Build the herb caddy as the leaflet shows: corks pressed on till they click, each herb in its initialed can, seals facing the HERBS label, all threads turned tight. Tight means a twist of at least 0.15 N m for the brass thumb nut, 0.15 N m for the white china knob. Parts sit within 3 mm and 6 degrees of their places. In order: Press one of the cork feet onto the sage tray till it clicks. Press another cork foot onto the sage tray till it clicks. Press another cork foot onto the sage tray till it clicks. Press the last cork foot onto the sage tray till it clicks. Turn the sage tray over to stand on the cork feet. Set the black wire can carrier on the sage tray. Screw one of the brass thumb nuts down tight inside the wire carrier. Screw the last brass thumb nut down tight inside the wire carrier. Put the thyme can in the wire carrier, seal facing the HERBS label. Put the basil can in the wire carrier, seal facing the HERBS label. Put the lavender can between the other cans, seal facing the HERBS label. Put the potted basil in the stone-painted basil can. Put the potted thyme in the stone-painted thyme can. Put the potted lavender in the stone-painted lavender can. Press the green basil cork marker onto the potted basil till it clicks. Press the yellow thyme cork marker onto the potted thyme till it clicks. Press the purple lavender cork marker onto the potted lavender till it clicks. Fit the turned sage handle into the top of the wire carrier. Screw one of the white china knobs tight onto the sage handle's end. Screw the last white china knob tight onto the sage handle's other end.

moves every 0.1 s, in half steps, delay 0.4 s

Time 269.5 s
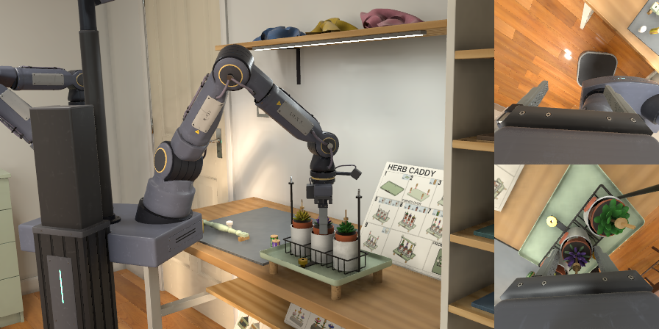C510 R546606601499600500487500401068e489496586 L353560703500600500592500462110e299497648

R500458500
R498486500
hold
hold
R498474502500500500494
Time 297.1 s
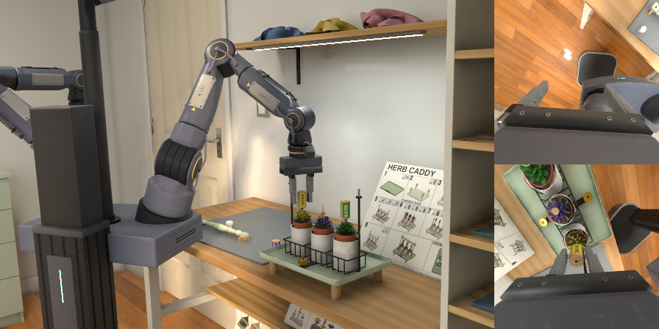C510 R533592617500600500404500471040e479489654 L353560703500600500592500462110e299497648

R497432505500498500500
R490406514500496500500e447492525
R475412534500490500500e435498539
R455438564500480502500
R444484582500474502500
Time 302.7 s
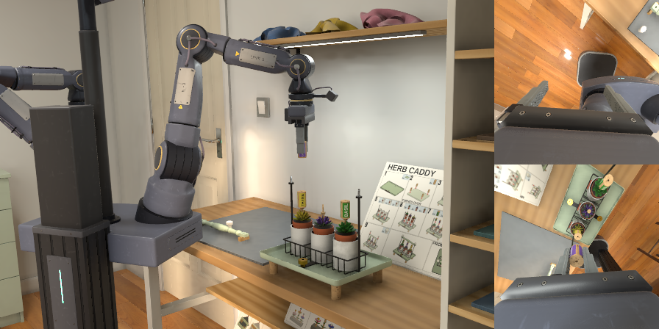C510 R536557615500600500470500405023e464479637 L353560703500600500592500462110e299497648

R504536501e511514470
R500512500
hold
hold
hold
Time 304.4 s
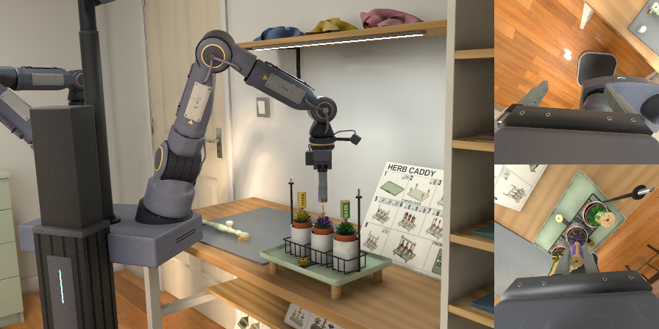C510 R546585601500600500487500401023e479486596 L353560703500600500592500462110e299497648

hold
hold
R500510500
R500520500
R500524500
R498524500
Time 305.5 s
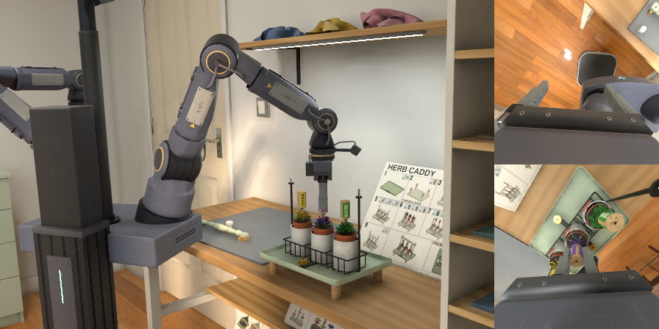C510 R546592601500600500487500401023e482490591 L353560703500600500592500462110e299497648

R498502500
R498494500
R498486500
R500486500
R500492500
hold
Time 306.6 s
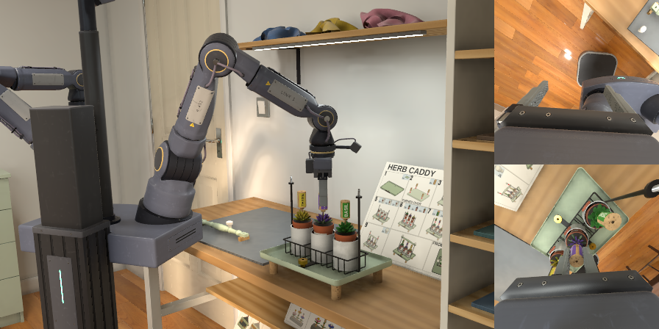C510 R546590601500600500487500401023e481489592 L353560703500600500592500462110e299497648

R498514502
R500510502
hold
R500502500
hold
R500502500500500500522
hold
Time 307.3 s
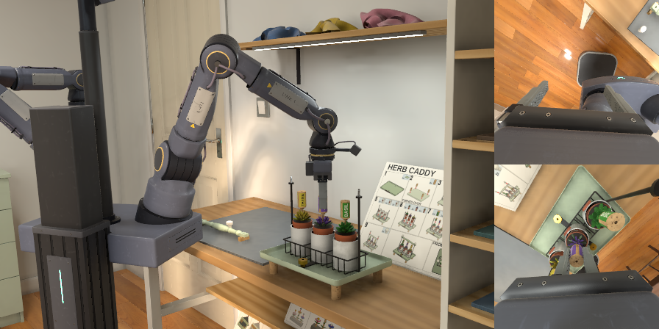C510 R546592601500600500487500401023e482489591 L353560703500600500592500462110e299497648

hold
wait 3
R498494500
R498472500
R500444500
R498414500e468462564
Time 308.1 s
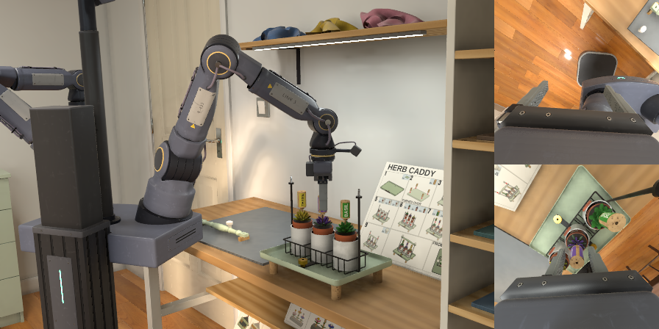C510 R546592601500600500487500401045e482490591 L353560703500600500592500462110e299497648

R495396505e463456597
R476404530500504500500
R455426560500508500500
R439460585500512500500
R429490600500514500500e435502628
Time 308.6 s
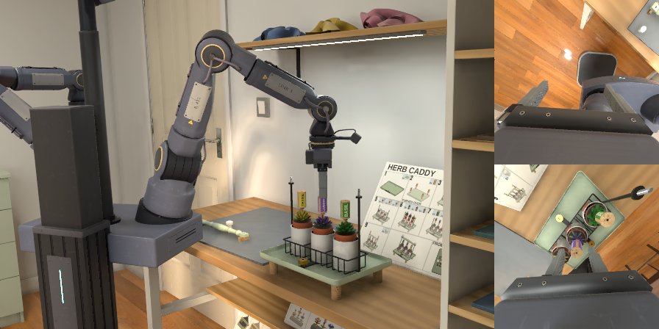C510 R546581601500600500487500401045e477485599 L353560703500600500592500462110e299497648

R425510601502516502500
R423520601502518502500
R425526599500520502500
R427530599500522502500
R427534599500522502500
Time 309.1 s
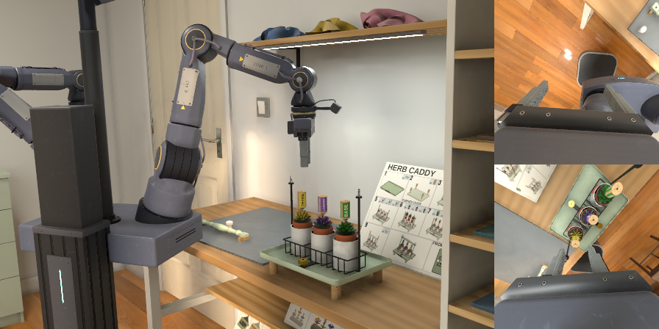C510 R534565619501600499479500402045e463479639 L353560704500600500592500462110e299497648

R426538597500522500500
R428542594502522500500
R430544594502522502500
R430546594502522502500
R432548592500522502500
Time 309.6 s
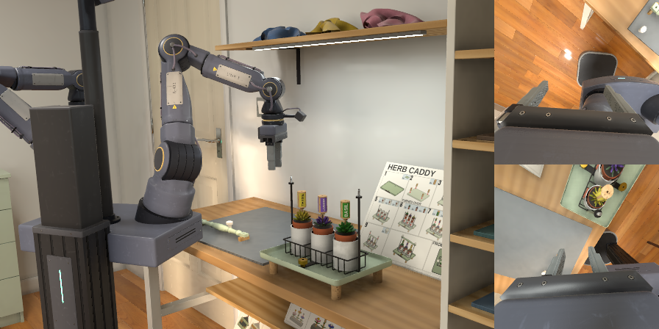C510 R513572646500600499461500408045e442485660 L353560704500600500592500462110e299497648

R430554592500522502500
R432558594502520502500
R435562589502520502500e445556525
R437566585502518500500e449560524
R437574585502516500500e455560523
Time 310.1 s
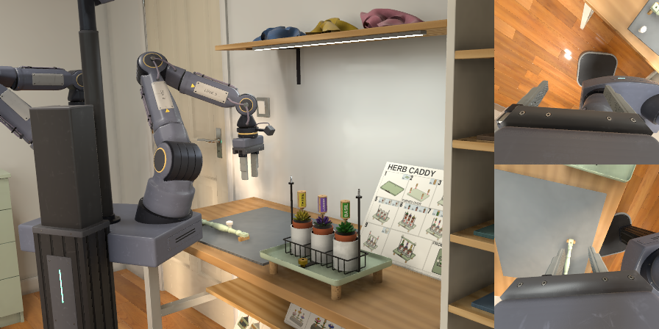C510 R494585672501600499443500418045e421497672 L353560704500600500592500462110e299497648

R444578578502514502500e467556523
R452590566502512502500e478560528
R463592550502508502500e486558529
R478578528502504502500
R491558509
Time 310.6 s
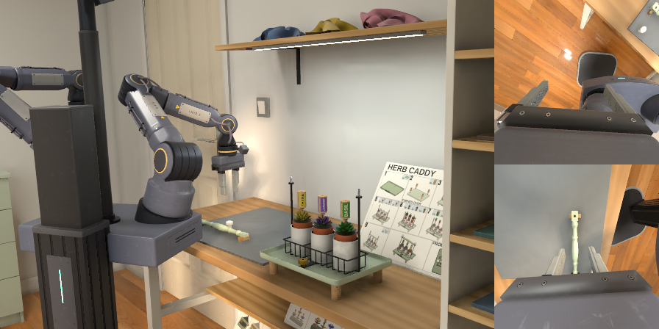C510 R476603696501600499429500429045e406513679 L353560704500600500592500462110e299497648

R498532502
R500510500
hold
hold
R500498498500502500500
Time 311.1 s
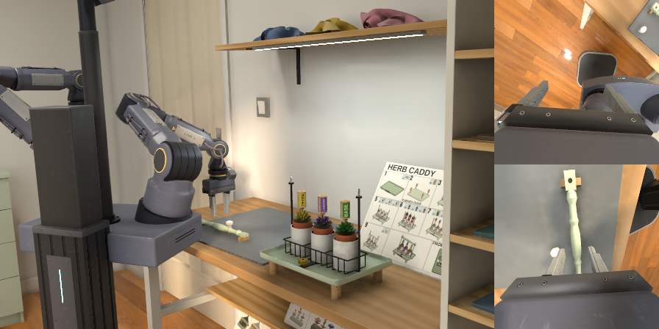C510 R468624707500600499425500434045e404527686 L353560704500600500592500462110e299497648

hold
R502512498
R504534499
R504546499e507532519
R502548498
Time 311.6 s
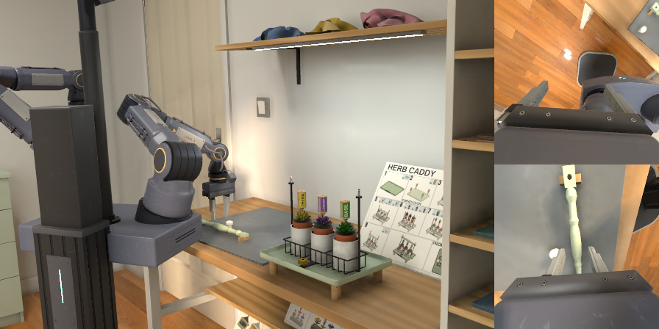C510 R468626708500600500424500435045e404527687 L353560704500600500592500462110e299497648

R500536498
R500518498
hold
hold
hold
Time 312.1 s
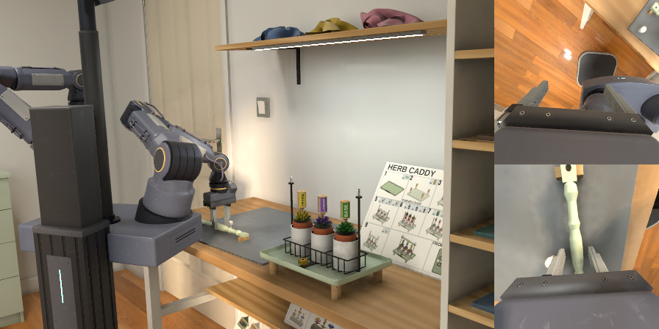C510 R468636708500600499424500435045e405533690 L353560704500600500592500462110e299497648

hold
hold
R502498498
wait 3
R501498496500500500460
R501498496500500500460
R502500498502500500460
R502500500502500500460
R500500498500500500472
hold
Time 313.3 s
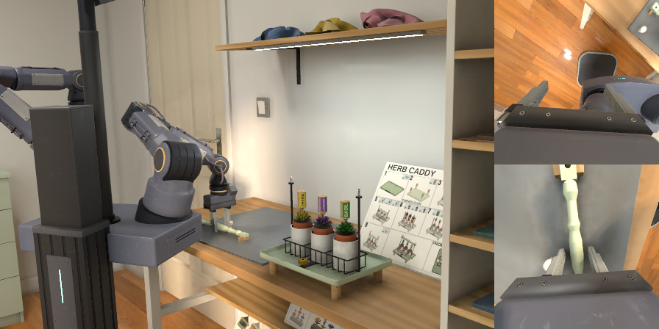C510 R468637707500600500424500435045e406534691 L353560704500600500592500462110e299497648

R500484498
R502460498
R503432495e488464478
R506406489e485452468
R513388482e490440461
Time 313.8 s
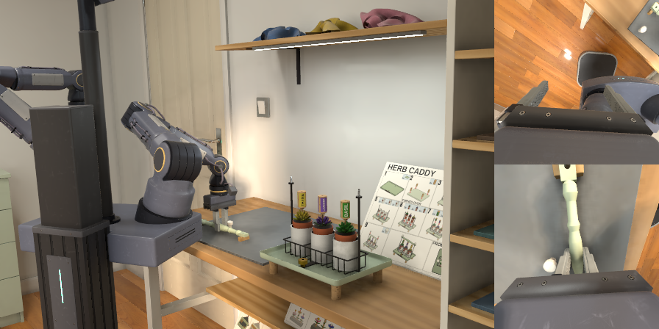C510 R468637708500600500424500435022e406534691 L353560704500600500592500462110e299497648

R522384470e498436460
R530390457e506440461
R538390447e512440462
R545402436e519446469
R553410427e528448473
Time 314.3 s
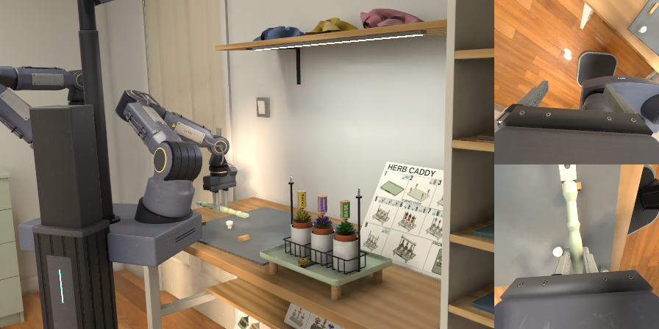C510 R469616706500600501424501435022e403522684 L353560704500600500592500462110e299497648

R558420420498502500500
R563430413
R566440408
R568448406
R570454406500502498500
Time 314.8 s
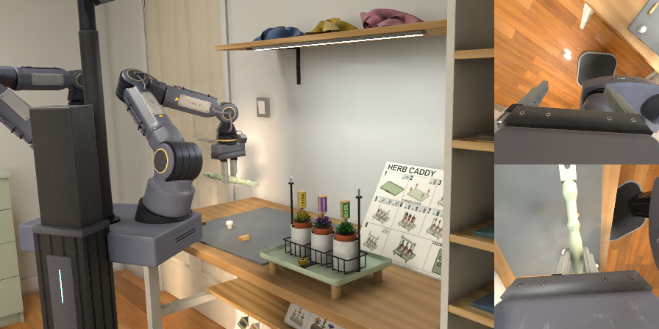C510 R480589691500600501424501435022e408506674 L353560704500600500592500462110e299497648

R571460402
R571466400e576468484
R575472399
R577476397498502500500
R577480397
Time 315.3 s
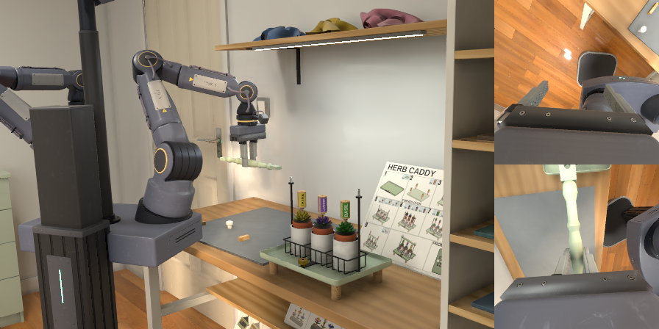C510 R498572667500600501423500436022e423493667 L353560704500600500592500462110e299497648

R576484395
R575490397
R575494397500502498500
R575498397
R571504400e571492402
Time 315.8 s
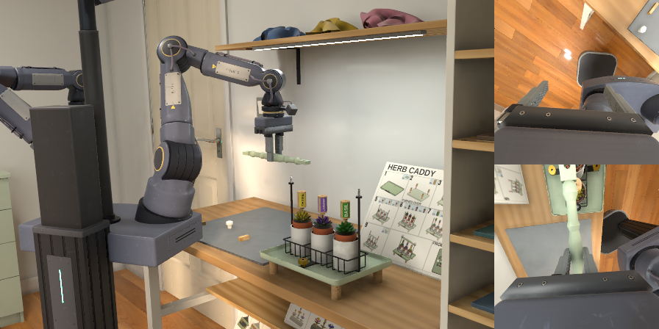C510 R517565640499600500422499437022e446484660 L353560704500600500592500462110e299497648

R564512409e559496387
R553518427
R537524454
R521526478e520506462
R509516493e512504498
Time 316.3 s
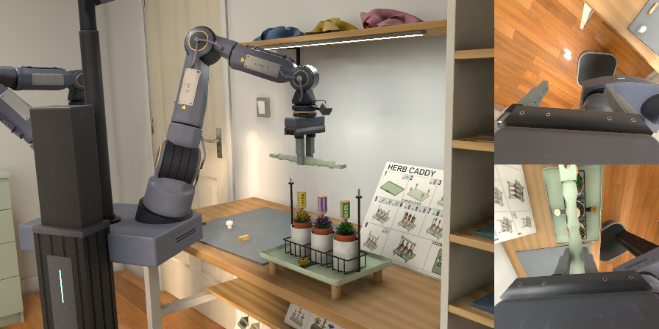C510 R537564613499600501422500438022e469480638 L353560704500600500592500462110e299497648

hold
hold
hold
hold
hold
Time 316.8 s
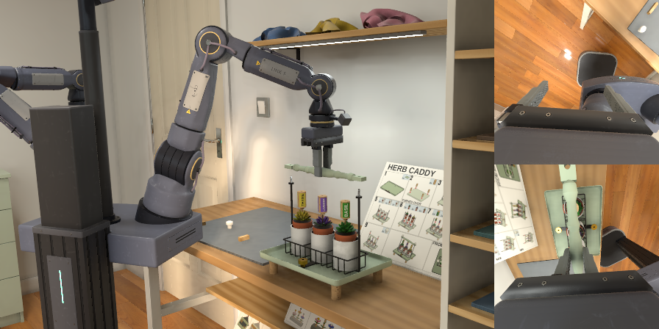C510 R546570601499600500422500438022e477481621 L353560703500600500592500462110e299497648

R498500502
hold
hold
hold
hold
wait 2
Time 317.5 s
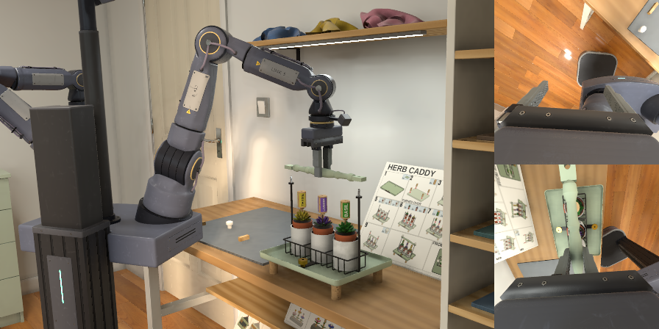C510 R546570601500600500422500438022e476481621 L353560703500600500592500462110e299497648

R500508500
R500518500500502500500
R498520498
R498518498
R500514498
R500512500
R498514500
R498514500
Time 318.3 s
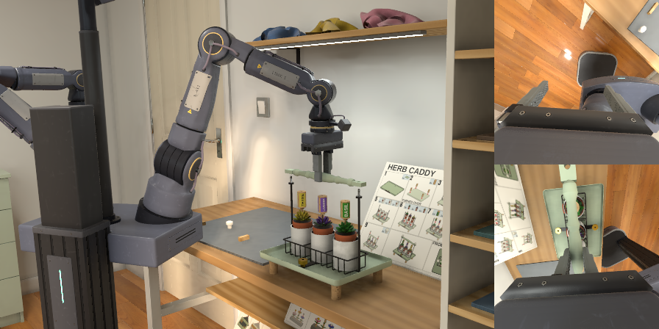C510 R546574601500600500421500438022e478482623 L353560703500600500592500462110e299497648

R500514498
R500512500
R498510500
R498506500
hold
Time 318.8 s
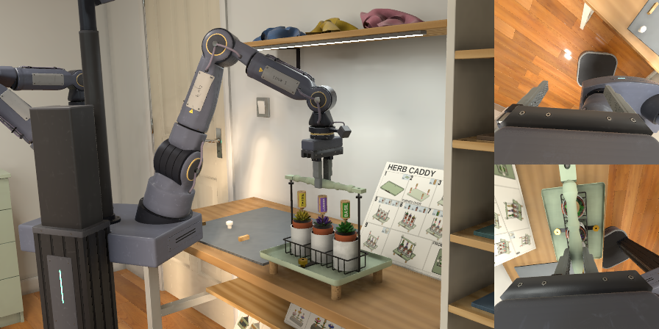C510 R546578601500600500421500438022e481483625 L353560703500600500592500462110e299497648

R500500500
hold
hold
R498500500500500500523
hold
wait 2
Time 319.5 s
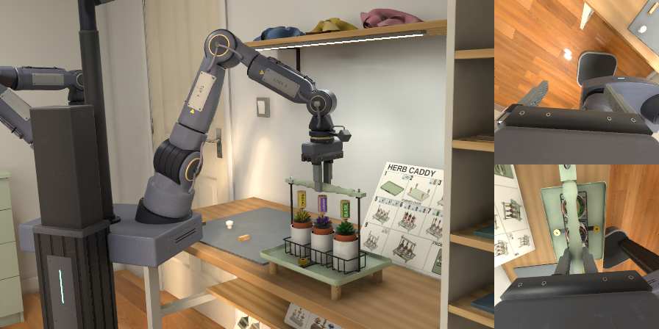C510 R546580601500600500421500438022e482484627 L353560703500600500592500462110e299497648

R500498498
hold
R500496500
R500484500
R498470500
R498454498
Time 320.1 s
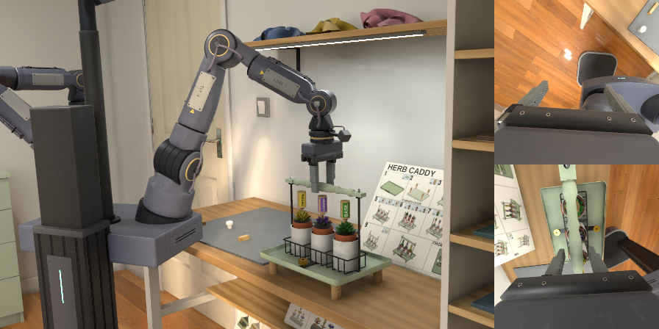C510 R546580601500600500421500438045e482484627 L353560703500600500592500462110e299497648

R498448500
R500468500
R498490500
hold
hold
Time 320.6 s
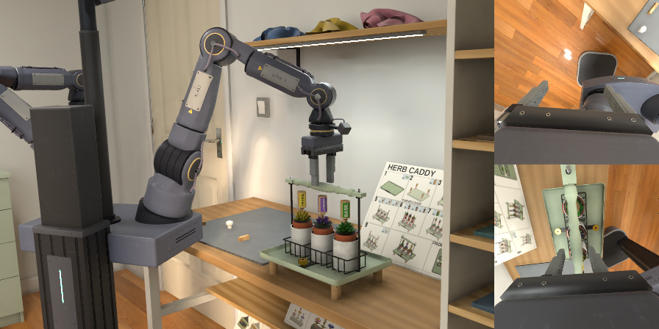C510 R546574601500600500421500438045e478482623 L353560703500600500592500462110e299497648

R493490509500500500495e490496504
R487482520e483494519
R484480527500498500500e482494541
R469484549500494500500e475496575
R452490579500488500500
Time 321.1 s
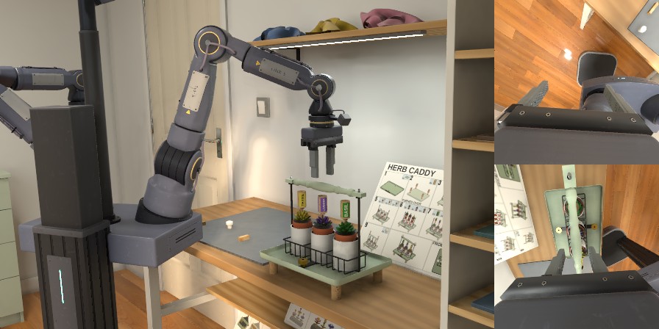C510 R546570601500600500421500438045e476481619 L353560703500600500592500462110e299497648

R439498603500478500500
R436506607500468500500
R436514605500458502500
R434520608500446502500
R436524607500436502500
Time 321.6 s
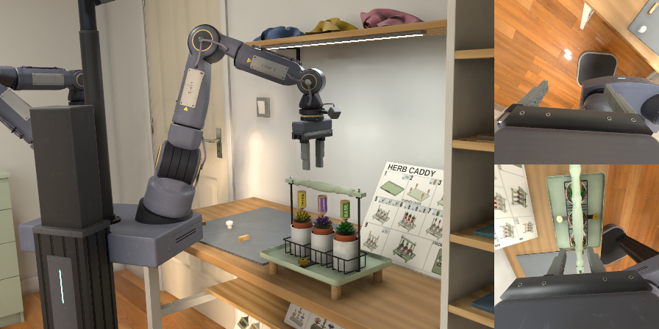C510 R539566613500600500424500434040e469480635 L353560703500600500592500462110e299497648

R439524601502430502500e449494486
R444524594502426502500e465492473
R449524585502426500500e481492473
R454526578500426500500
R457526574500424500500
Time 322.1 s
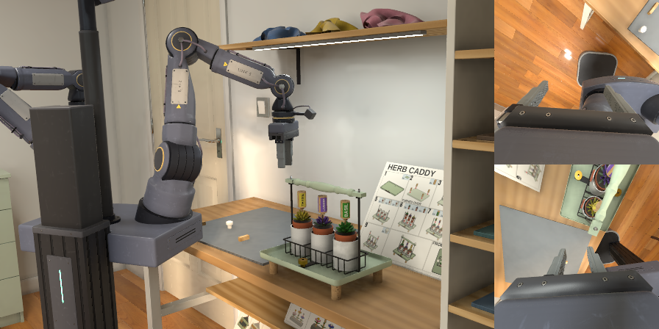C510 R521570643500600499460500409040e450480648 L353560704500600500592500462110e299497648

R459526571502422502500
R460524567502424502500
R461526563500424500500
R463526563500426500500
R465526560502426500500
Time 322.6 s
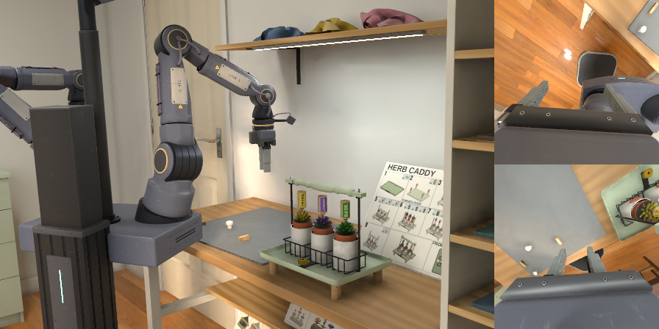C510 R507578666500600499529499404040e445478642 L353560704500600500592500462110e299497648

R465528558502424502500e516508524
R465530558502424502500
R467530558502426500500
R467534558502426500500
R466536556500426500500
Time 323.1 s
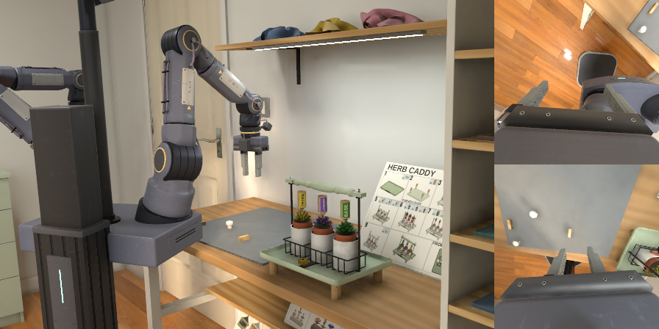C510 R497585684500600499585500448040e451478642 L353560704500600500592500462110e299497648

R466540556500424500500
R465546558502424500500e509526555
R463554561502424502500e508532562
R465562560502426502500
R468578554502432500500
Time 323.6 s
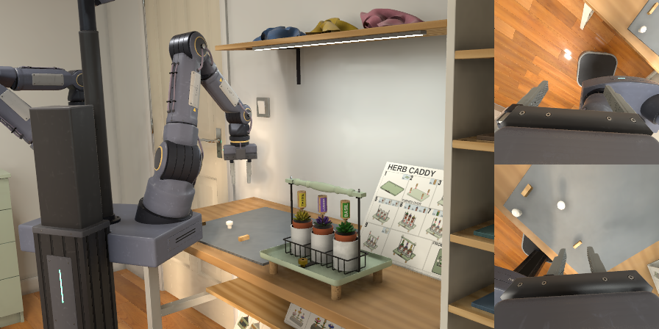C510 R487594700500600499599500516040e455482653 L353560704500600500592500462110e299497648

R471590547502442500500
R481586531500462500500
R494568513500484500500
R500542500
R499514496
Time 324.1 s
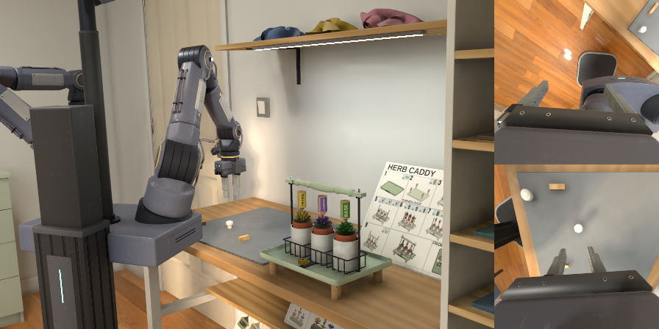C510 R477611716500600500565500576040e458492670 L353560704500600500592500462110e299497648

hold
hold
hold
hold
R502498498
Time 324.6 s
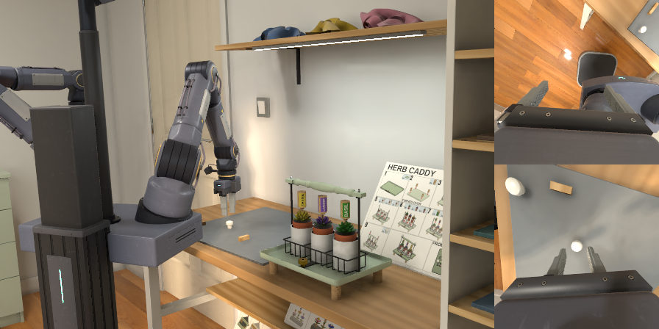C510 R475626721500600499551501586040e460502681 L353560704500600500592500462110e299497648

R504498497
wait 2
R501518496502500500500
R501538496
R502546498
R500542500
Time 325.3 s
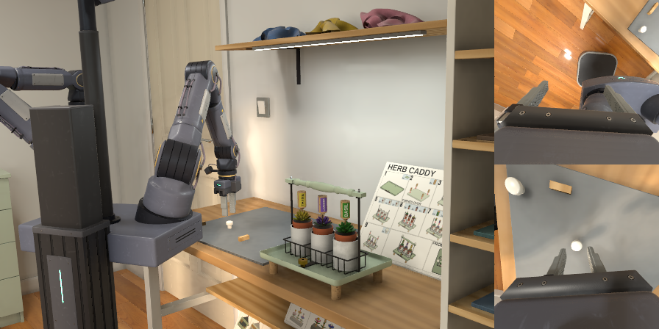C510 R475626721500600499551501586040e460502681 L353560704500600500592500462110e299497648

R500526498
hold
hold
hold
R502498498500500500460
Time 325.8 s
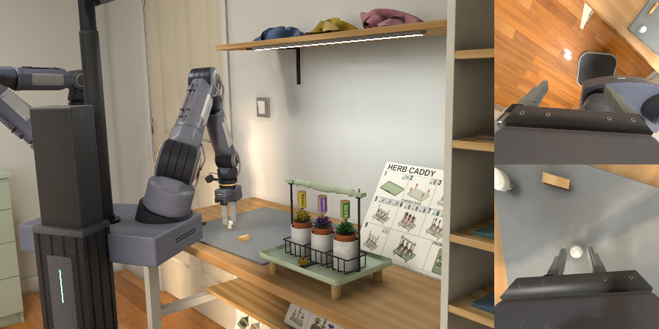C510 R475635721500600500551500586040e462507686 L353560704500600500592500462110e299497648

hold
hold
hold
hold
hold
R500494498
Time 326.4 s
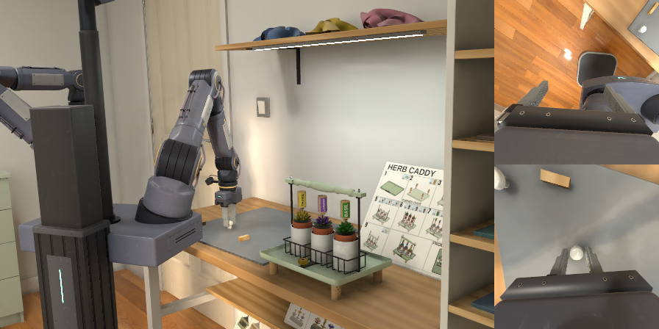C510 R475636720500600500551500586026e462508686 L353560704500600500592500462110e299497648

R500474498
R501446496e487464472
R508420485e488446451
R516402471e495434432
R529398451e505432416
R540404435e514436407
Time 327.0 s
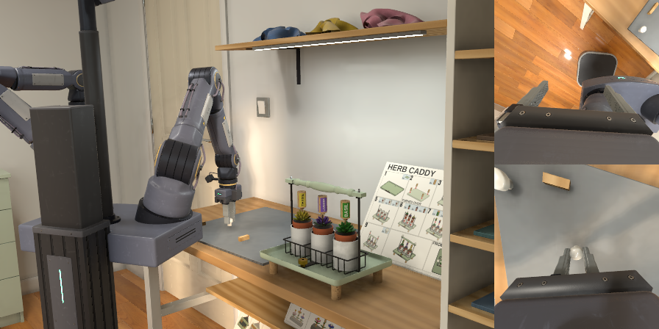C510 R475632720500600500551500586024e462506685 L353560704500600500592500462110e299497648

R548412421e520442400
R551422415e522452395
R555430410e522462393
R558436406
R561440401
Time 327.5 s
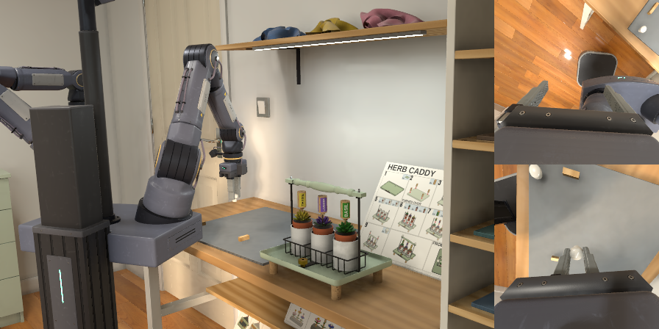C510 R483607709500600501551499586024e462489665 L353560704500600500592500462110e299497648

R561446401
R561448399
R563452399
R563456399
R565456397
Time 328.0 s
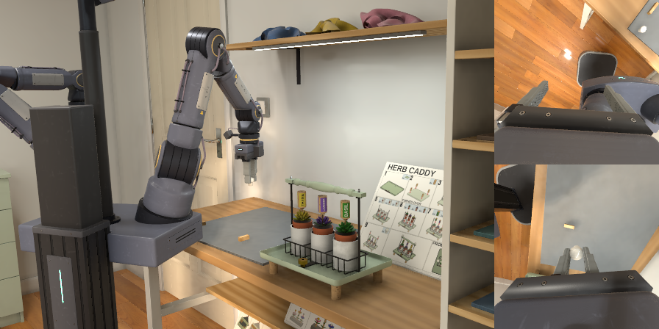C510 R498589684500600501551500586024e469480635 L353560704500600500592500462110e299497648

R565460397
R565462397
R566462394e494526426
R566464394
R565468397
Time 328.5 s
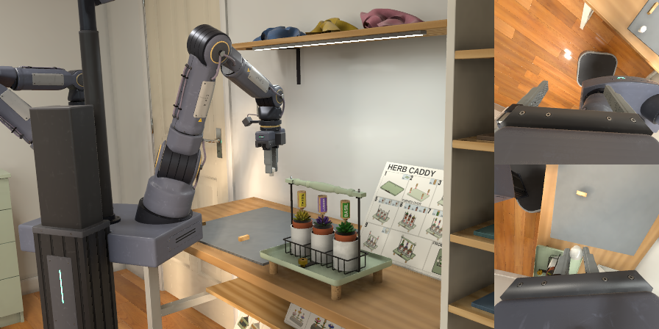C510 R515576657499600501551499586024e474483602 L353560703500600500592500462110e299497648

R566470394
R565472397
R565472397
R568472392e515518481
R567476396e525524478
